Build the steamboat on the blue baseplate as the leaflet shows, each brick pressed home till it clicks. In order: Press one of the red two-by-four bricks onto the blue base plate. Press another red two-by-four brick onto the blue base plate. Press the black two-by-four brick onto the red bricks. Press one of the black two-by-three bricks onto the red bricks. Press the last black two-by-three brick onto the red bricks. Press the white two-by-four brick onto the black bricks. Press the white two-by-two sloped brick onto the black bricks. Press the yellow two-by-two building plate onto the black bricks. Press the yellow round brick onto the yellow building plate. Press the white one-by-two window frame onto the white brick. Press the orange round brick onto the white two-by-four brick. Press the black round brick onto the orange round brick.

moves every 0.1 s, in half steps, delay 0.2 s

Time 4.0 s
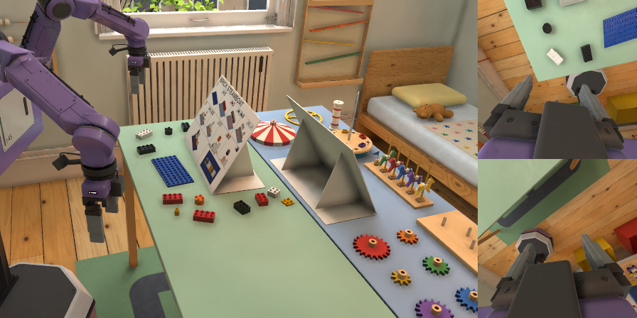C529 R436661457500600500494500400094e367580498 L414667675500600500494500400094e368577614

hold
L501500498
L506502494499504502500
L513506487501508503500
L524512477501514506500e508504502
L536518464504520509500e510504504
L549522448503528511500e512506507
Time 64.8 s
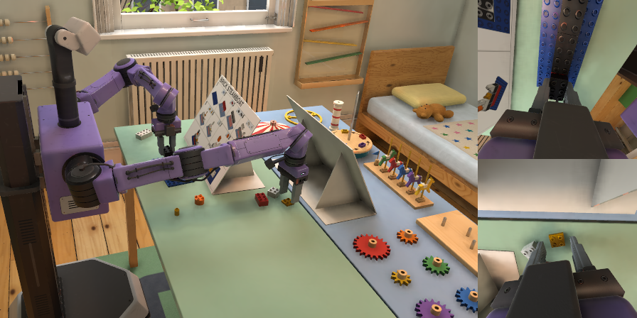C529 R554714573500600500555501417050e475670546 L447709627500600500410500456031e400659696

L500518500
L500520500
L500522500
hold
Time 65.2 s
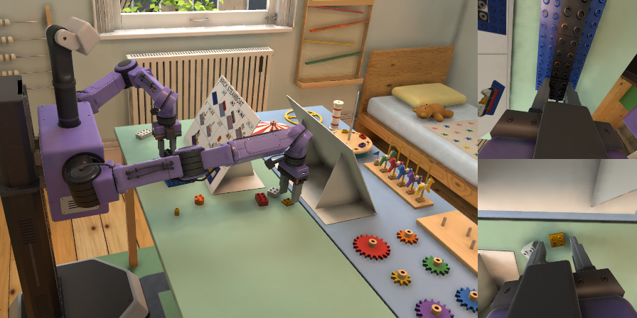C529 R554714573500600500555501417050e475670546 L447712626500600500410500456031e401660696

hold
L500508500e504512498
Re501502498 L500500500
hold
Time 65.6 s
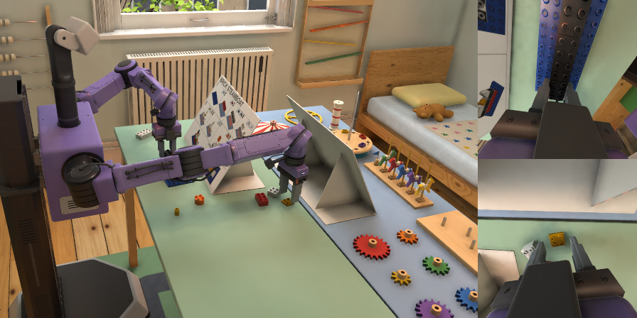C529 R553714573500600500555500417050e475670546 L447713626501600500410500456031e401661696

hold
hold
hold
hold
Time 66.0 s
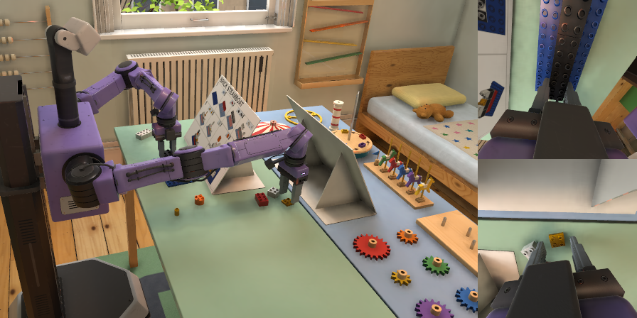C529 R554714573500600500555501417050e475670546 L447713626501600500410500456031e401662697

hold
Re501496491 L500500500502500501513
hold
hold
hold
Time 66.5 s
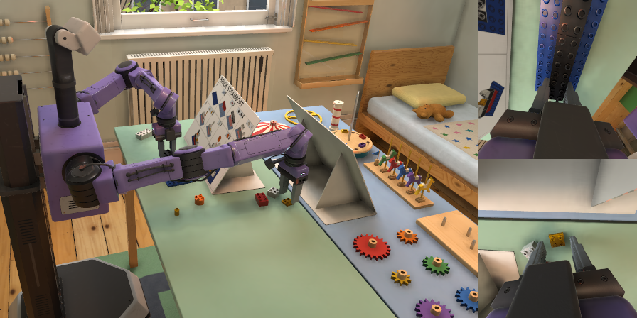C529 R554714573500600500555501417050e475670546 L447713626500600500410500456031e401662697

L500500500500500500500
hold
hold
hold
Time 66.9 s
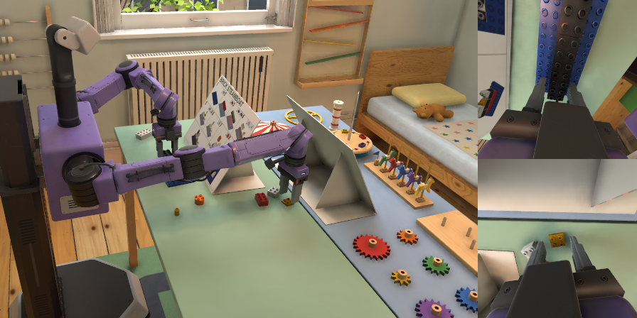C529 R554714573500600500555501417050e475670545 L447713626500600501410500456044e402661696

hold
L500480500
L498460503500502500500
L490442517498512499500
L478440536496524500504e455494527
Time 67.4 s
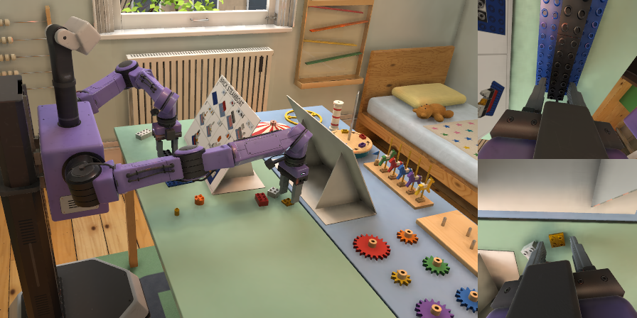C529 R554714573500600500555501417050e475670545 L447712626500600500410500456044e402661696

Re500496493 L466454559492538498500e435518545
L457472574491546499506e420536554
Re503494483 L452488586491550499500e409544557
Re502496489 L448496588491552499500e402548553
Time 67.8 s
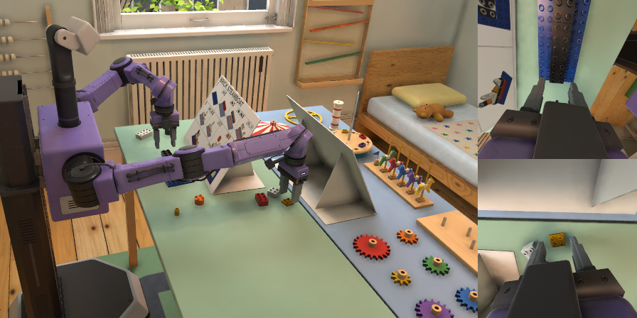C529 R554714573500600500555501417050e475670546 L444703631501600498405500468050e396659699

Re502494485 L449500591491552499500
L447502590491552499500
L447502590490552501500
L446502589492552502500
